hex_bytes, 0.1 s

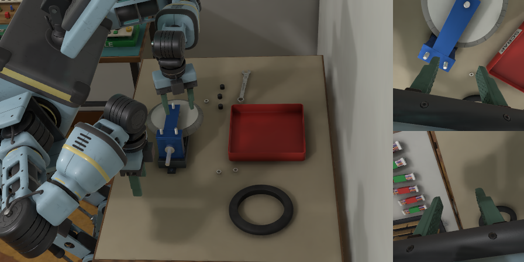R -227 1086 1064, 0 100 0, 9 0 100, 52. L -146 1143 1398, 1 100 0, 97 -1 23, 58. Base. Camera 1322, -6 66 75, 100 9 0

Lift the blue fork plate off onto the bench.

8008008008008008008648407A47FD8047FB905796800800800
